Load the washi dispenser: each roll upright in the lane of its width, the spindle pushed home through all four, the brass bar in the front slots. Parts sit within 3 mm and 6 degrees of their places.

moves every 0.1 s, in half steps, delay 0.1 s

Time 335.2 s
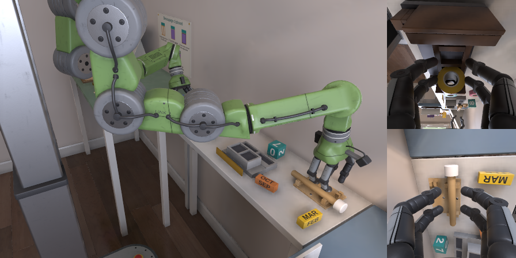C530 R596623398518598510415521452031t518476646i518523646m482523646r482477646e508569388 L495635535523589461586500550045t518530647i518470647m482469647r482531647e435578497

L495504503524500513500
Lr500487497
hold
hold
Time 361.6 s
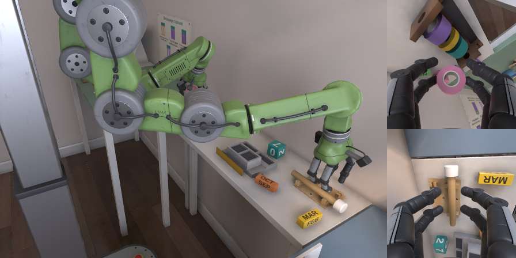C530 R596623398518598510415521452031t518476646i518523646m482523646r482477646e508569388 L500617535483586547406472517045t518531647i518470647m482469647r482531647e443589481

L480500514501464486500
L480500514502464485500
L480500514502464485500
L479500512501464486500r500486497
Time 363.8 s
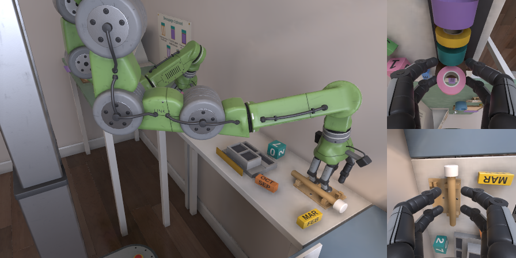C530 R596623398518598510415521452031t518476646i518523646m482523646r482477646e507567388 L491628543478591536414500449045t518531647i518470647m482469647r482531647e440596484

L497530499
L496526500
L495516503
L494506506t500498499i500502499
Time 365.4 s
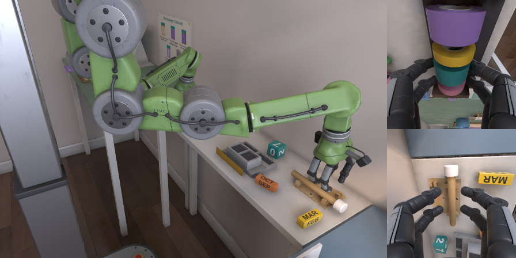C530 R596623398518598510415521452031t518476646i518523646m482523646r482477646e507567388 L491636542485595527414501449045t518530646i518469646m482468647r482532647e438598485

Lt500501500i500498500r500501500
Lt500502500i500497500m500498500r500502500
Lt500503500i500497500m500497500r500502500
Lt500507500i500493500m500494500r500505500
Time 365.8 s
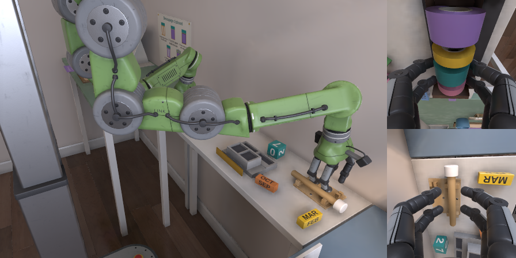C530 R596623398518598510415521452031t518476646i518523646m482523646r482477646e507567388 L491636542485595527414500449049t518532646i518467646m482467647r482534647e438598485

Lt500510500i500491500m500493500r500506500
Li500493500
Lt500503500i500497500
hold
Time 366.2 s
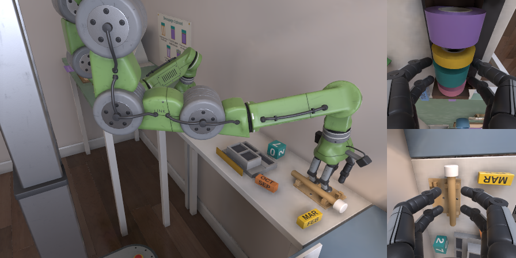C530 R596623398518598510415521452031t518476646i518523646m482523646r482477646e507567388 L491637542484595527414500450066t518541646i518459646m482460647r482540647e438598485

hold
L499494498
L499478498
L497460499
L497442499
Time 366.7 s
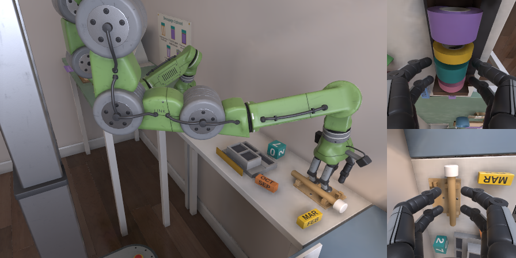C530 R596623398518598510415521452031t518476646i518523646m482523646r482477646e507567388 L491632542485595527414500450066t518541646i518459646m482460647r482540647e438597485

L498436501
L498456501
L498482501
hold
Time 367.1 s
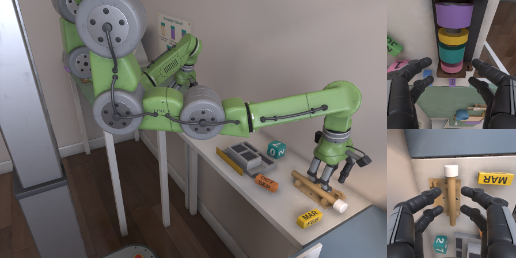C530 R596623398518598510415521452031t518476646i518523646m482523646r482477646e507567388 L491623542485595527414500450066t518541646i518459646m482460647r482540647e440593486

hold
R503526501
R507552503
R508558505
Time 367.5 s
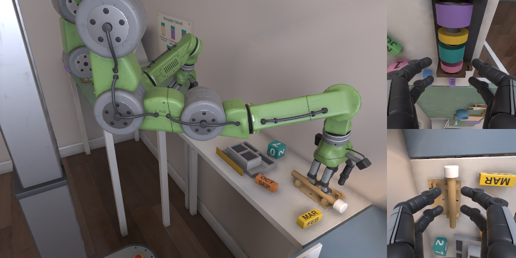C530 R596627398518598510415520452031t518476646i518523646m482523646r482477646e508568388 L491623542484595527414500450066t518541646i518459646m482460647r482540647e440593486

R508550505499500498500
R507542503
R505530504
R501516502
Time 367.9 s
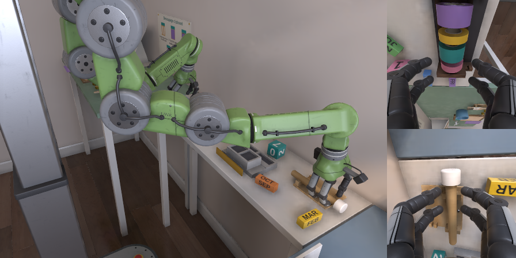C530 R598637399518598510415520451031t518476646i518523646m482523646r482477646e510572388 L491623542484595527414500450066t518541646i518459646m482460647r482540647e440593486

hold
hold
hold
Rt500502500i500498500m500498500r500502500
Rt500508500i500492500m500492500r500508500
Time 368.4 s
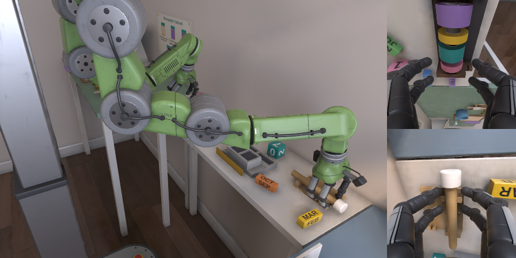C530 R599638399518598510415521452031t518476646i518523646m482523646r482477646e510573389 L491623542484595527414500450066t518541646i518459646m482460647r482540647e440593486

Rt500501500i500498500m500498500r500502500
Rt500505499i500492498m500492498r500508498
Rt500503500i500497500m500497500r500503500
Ri500496500m500496500r500504500
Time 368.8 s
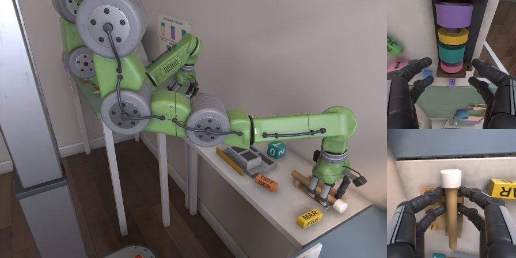C530 R599638399518598510415521452022t518480646i518518646m482518646r482482646e510573389 L491623542484595527414500450066t518541646i518459646m482460647r482540647e440593486

Rt500499500i500501500m500501500r500499500
Rt500503499i500494498m500494498r500506498
Rt500508496i500488495m500488495r500512495
Rt500511496i500485494m500485494r500516494
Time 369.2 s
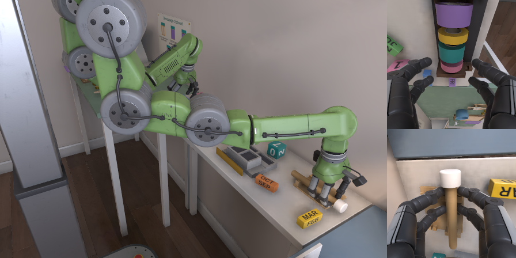C530 R599638399518598510415521452018t518482646i518516646m482517646r482483646e510573389 L491623542484595527414500450066t518541646i518459646m482460647r482540647e440593486

R497496499
R497488499
R496478500
R495462503501500497500
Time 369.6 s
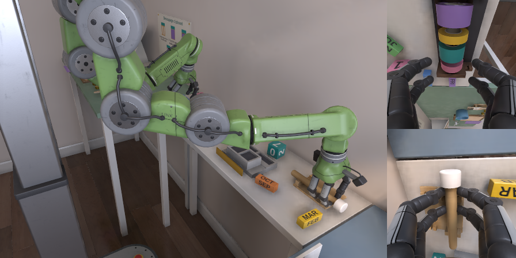C530 R599638399518598510415521452015t518484646i518515645m482515645r482485646e510572389 L491623542484595527414500450066t518541646i518459646m482460647r482540647e440593486

R491448508503500493500
R481442516508500486500
R472446524511498479500
R478466518510498485500
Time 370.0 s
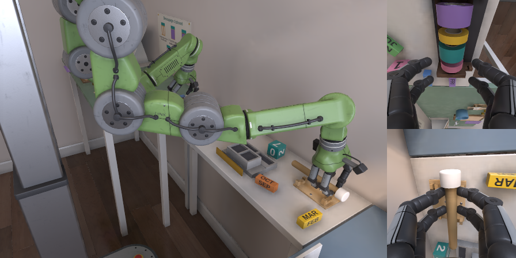C530 R597628401524596512416527452015t518484646i518515645m482515645r482485646e505572388 L491623542484595527414500449066t518541646i518459646m482460647r482540647e440593486

R491486508
hold
R500500500
R497500507500500500500 L499500498497500499500t500497500i500502500m500502500r500498500
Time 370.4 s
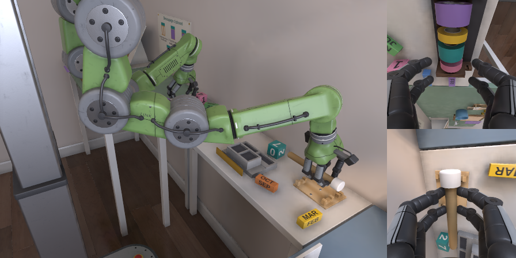C530 R595624403530594516419534453015t518484646i518515645m482515645r482485646e499573388 L491623542484595527414500449066t518541646i518459646m482460647r482540647e440593487

R484496544496500498500 L496496500486500492500t500496500i500505500m500505499r500495499
R471492585494500494500 L493492504475500485500t500498500i500502500m500502500r500499500
R461492607494502494500 L492492507470500481500
R457494612494502494500 L493492509468500482500
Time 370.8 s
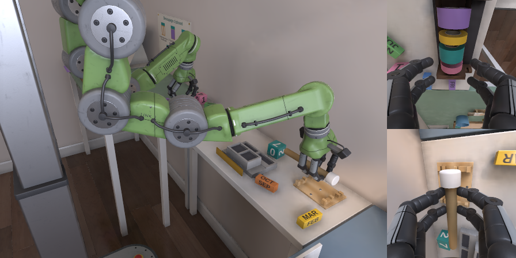C530 R593624412532594514419535452015t518484646i518515645m482515645r482485646e497574391 L491623542489598518414500449060t518538646i518462646m482463646r482537646e440592489

R454496607495500491500e471502529 L494494506468500482500
R449498602497500490500 L496492505468500482500
R442498598499500491500 L497492502470500481500
R434500593501500490500 L495492503470500481500
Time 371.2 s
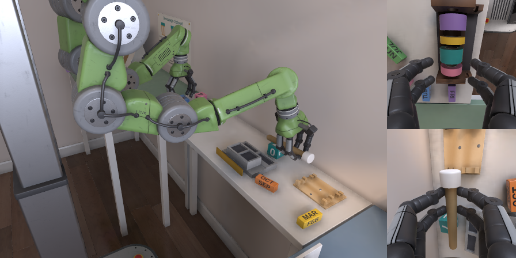C530 R583623435537592510421537451015t518484646i518515645m482515645r482485646e490575397 L491622543502600495414500450061t518538646i518462646m482462647r482539647e438586494

R430498589503498486500 L495492503470500481500
R426498586505498485500 L495492503471500482500
R421500582506498487500 L497494502481500488500
R418500577509498488500
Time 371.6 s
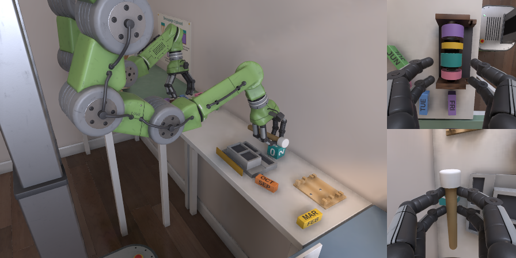C530 R569622454546588511425545452015t518484646i518515645m482515645r482485646e482579399 L490620543515595473414500450061t518538646i518462646m482462647r482539647e437581499

R413502568511498487500
R409500562512498486500
R404502557515496486500
R400502555518496487500
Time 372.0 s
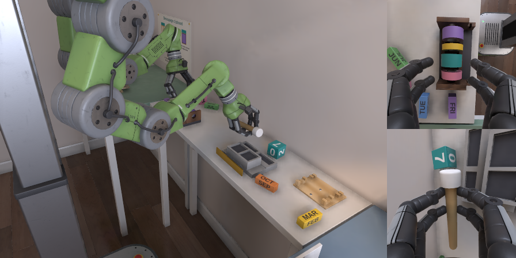C530 R551623470554582517431555454015t518484646i518515645m482515645r482485646e474582397 L490620543517594470414500450061t518538646i518462646m482462647r482539647e437580500

R398504547519496489500
R399508542520494490500
R415528541516494492500
R438542540511496496500
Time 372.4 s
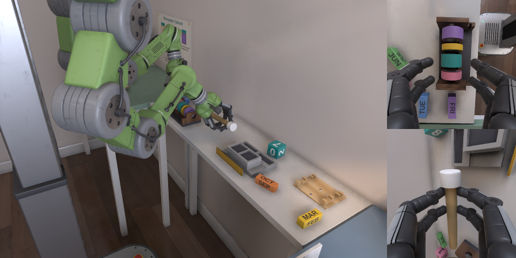C530 R530623481561574529438567460015t518484646i518515645m482515645r482485646e468585390 L490620543517594470414500450061t518538646i518462646m482462647r482539647e437580500

R466532525506498499500 L499500498
R489512509
hold
hold
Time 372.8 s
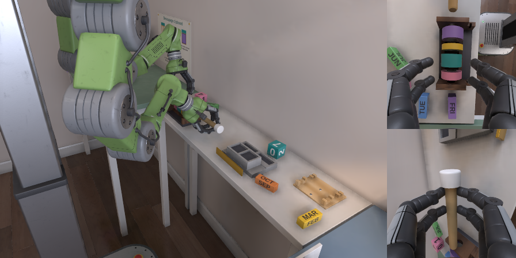C530 R522629488562571533440571463015t518484646i518515645m482515645r482485646e467588391 L490620543517594470414500450061t518538646i518462646m482462647r482539647e437580500

hold
hold
R500498496 L500498496
hold
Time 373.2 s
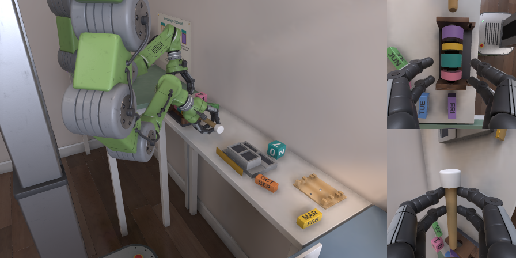C530 R522629487562571534440571463015t518484646i518515645m482515645r482485646e467588391 L490620543517594470414500450061t518538646i518462646m482462647r482539647e437580500

hold
R501498497
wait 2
R495518503e501496506 L498520497e499506498
R490532511 L498540497500502500500e498516497
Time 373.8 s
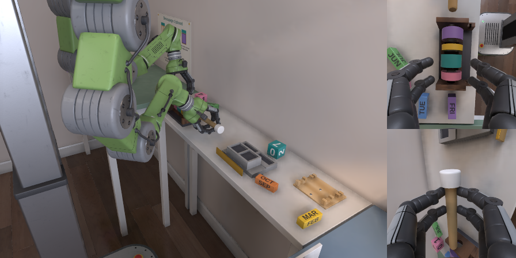C530 R522629487562571534440570463015t518484646i518515645m482515645r482485646e467588390 L490620543517594470414500450061t518538646i518462646m482462647r482539647e437580500

R486528515 L499544498e497520495
R487514517e501502518 L500538500
R488502519 L499530498
R489498516 L499526498
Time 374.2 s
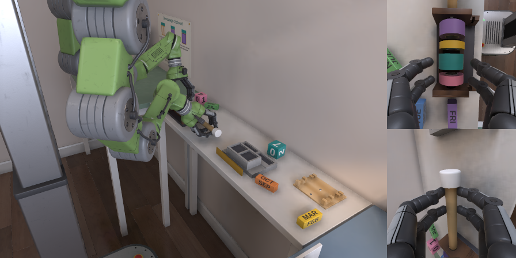C530 R520635490562571533440571463015t518484646i518515645m482515645r482485646e468589393 L490629543517594470413500451061t518538646i518462646m482462647r482539647e436584499

R491500508 L498516497
hold
hold
hold
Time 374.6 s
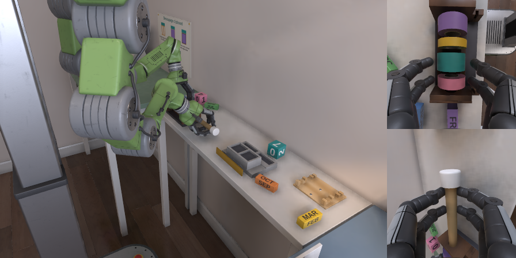C530 R518635493562571533440571463015t518484646i518515645m482515645r482485646e468588396 L490633543517594470413500450061t518538646i518462646m482462647r482539647e436586499

R490498515 Lt500497500i500503500m500503500r500497500
R480500533 Lt500495500i500505500m500505500r500495500
R474500541 Lm500505500r500495500
R472502540503500501500 Lt500495500i500505500m500505500r500495500
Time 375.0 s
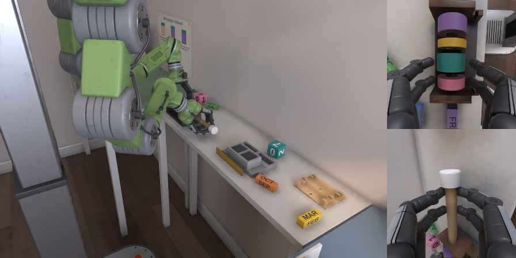C530 R517635496562571534440571463015t518484646i518515645m482515645r482485646e468588399 L490633543517594470413500450056t518536646i518464646m482464647r482537647e436586499

R475500540 Lt500498500m500504499r500496499
R474500539 Lt500494499i500509498m500510498r500490498
R474498539502500503500 Lt500490498i500515497m500515497r500484497
R477500535 Lt500489497i500515496m500517496r500483496
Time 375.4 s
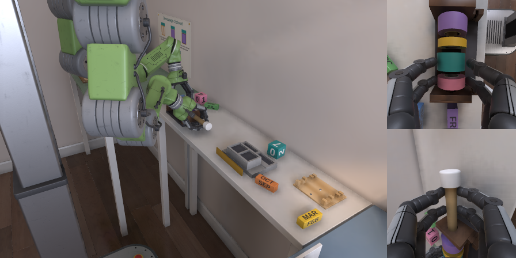C530 R511635506562570534440571463015t518484646i518515645m482515645r482485646e468587407 L490633543517594470413500450046t518531646i518470646m482468646r482532646e436586499

R486500523503500501500 Lt500503501i500496501m500501500r500499500
Lt500505502i500494502
Li500493502m500501501
Li500495501r500498500
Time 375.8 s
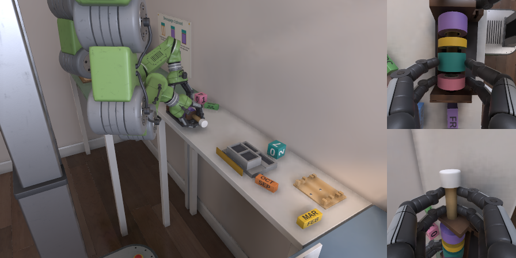C530 R508636511562571535439571465015t518484646i518515645m482515645r482485646e467587412 L490633543517594470413500450043t518530646i518471646m482468646r482532647e436586499

Lt500500499i500499500
Rt500507498i500490497m500490497r500511496 Lt500499499i500501499
Rt500502499i500497499m500496499r500504499 Lm500503499r500497500
Rt500499500i500501500m500501500r500499500 Li500502500
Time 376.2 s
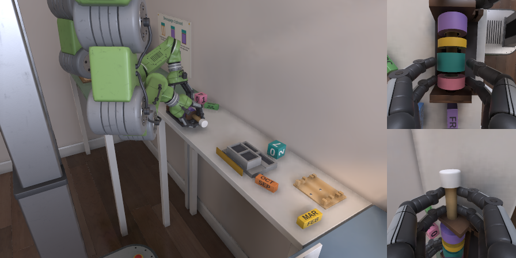C530 R508636511562571535439571465015t518484646i518515645m482515645r482485646e467587412 L490633543517594470413500450048t518531646i518467647m482467647r482533647e436586499

Rt500499500i500501500 Lm500504499
Rt500498500i500501500m500501500r500498500 Lr500496500
Rt500498500i500502500m500502500r500497500
Rt500494500i500506500m500506500r500494500 Lm500504499
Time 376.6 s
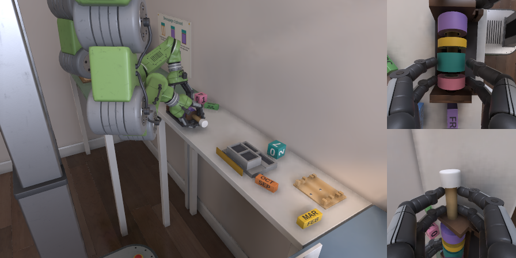C530 R508636511562571535439571465019t518482646i518517646m482518646r482483646e467587412 L490633543517594470413500450046t518531646i518469647m482468647r482532647e436586499

Rt500492500i500509500m500510500r500491500 Lr500495499
Rt500493500i500508500m500508500r500492500
Ri500506501r500494501 Lm500504499
Rt500498501 Lm500505499r500495499
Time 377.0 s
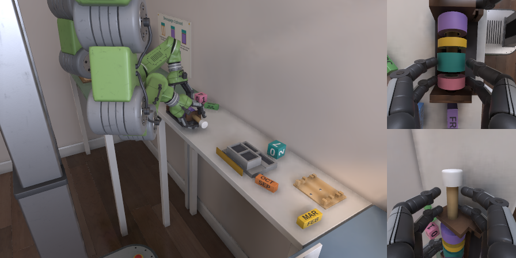C530 R508636511562571535439571465034t518474646i518525646m482526646r482475646e467587412 L490633543517594470413500450046t518531646i518469647m482468647r482532647e436586499

hold
R502498492t500499500
R518500464 Lr500495499
R536500432 Lm500506500r500494499
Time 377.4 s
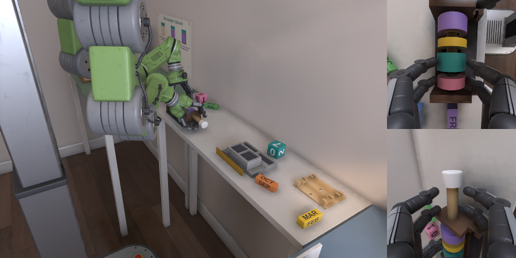C530 R509636510562571535439571465039t518472647i518528647m482528646r482472647e467587411 L490633543517594470413500450046t518531646i518469647m482468646r482532647e436586499

R546500414
R547496418
R544484446m500500501 Lm500506499
R541472478
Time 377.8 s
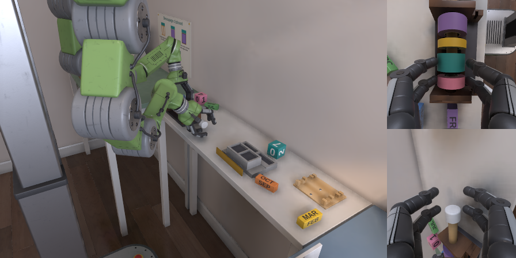C530 R518635494561571535439571465040t518472646i518528647m482528646r482472647e468589397 L490633542517594470413500450046t518531646i518469647m482468647r482532647e436586499

R522474510 Lm500507498r500494498
R503484528
R485490537 Lr500493498
R475496540
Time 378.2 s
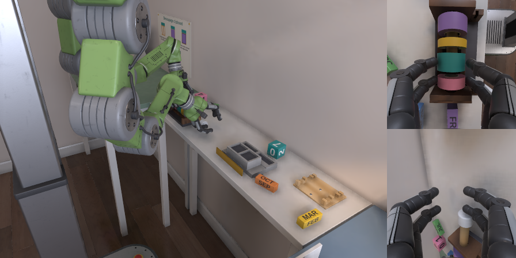C530 R522631497561571535439571465040t518472646i518528647m482528647r482472647e469588398 L490633543517594470413500450046t518531646i518469647m482468647r482532646e436586499

R472498542 Lm500507499r500493499
R472498542
R481498530 L499496498
R489500513 L499494498r500492499
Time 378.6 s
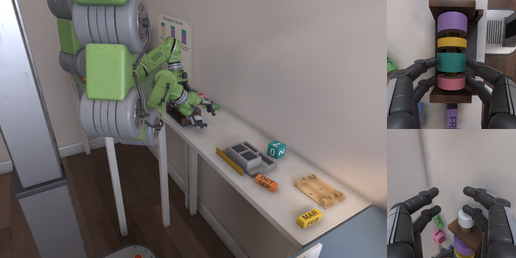C530 R517631506562570535439571465040t518472646i518528647m482528647r482472647e469587406 L490633543517594470413500450046t518531646i518469647m482468647r482532646e436586499

R495498503
R497496502 L500496496
R494498506 Lm500508499
R493498509
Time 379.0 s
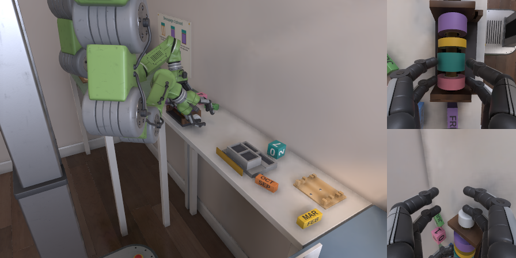C530 R516631508562571535439571465040t518472646i518528647m482528647r482472647e469587408 L490632543517594470413500450046t518531646i518469647m482468647r482532646e436586499

R492498510 L499498498r500492499
R492500510
hold
hold
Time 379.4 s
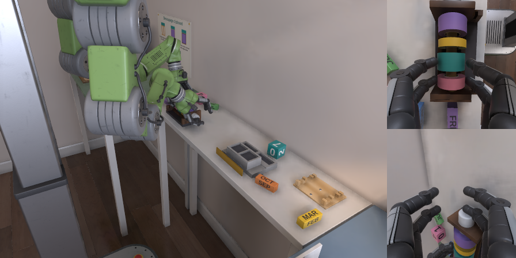C530 R514631510562571535439571465040t518472646i518528647m482527647r482472647e469586411 L490632543517594470413500450046t518531646i518469647m482468647r482532647e436586499

Rm500501500 Lm500509498r500491499
R500498500
hold
Rm500501499
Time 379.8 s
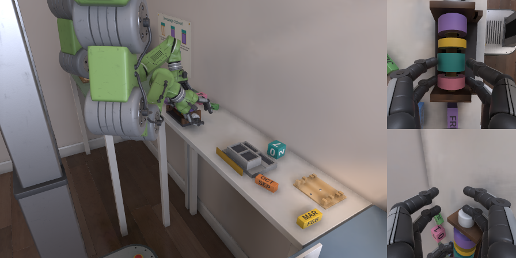C530 R514631510562571535439571465040t518472646i518528647m482528647r482472647e469586411 L490632543517594470413500450046t518531646i518469647m482468647r482532647e436586499

R501490495 L499500498t500505500i500494500m500503499r500497499
R507474484e502490487 L499502498t500507500i500492500m500500499r500500499
R510452478e501484483 L499502498m500499499r500501499e500500500
R506430483 Lm500498499r500502499e501508502
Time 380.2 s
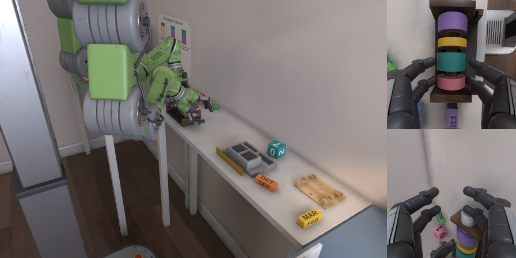C530 R515626508561571535439571465040t518472646i518528647m482528646r482472647e469585409 L490633543517594470413500450058t518537646i518463647m482467646r482533646e436585499

R502434492m500500501 Lm500497500r500503499
R501462497 Lm500496500r500504500
Lm500496501r500504501
R499498498m500499500
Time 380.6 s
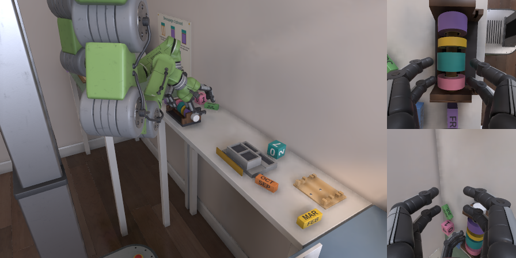C530 R516617507561571535439571465040t518472646i518528647m482529647r482472647e469583409 L490633543517594470413500450060t518538646i518462647m482464646r482536646e436586499

hold
Lm500499500
hold
R502500485497500507500t500505500i500494500m500495500r500505500 L500490496
R509506460490500518500t500510500i500489500m500489500r500511500 L500472496
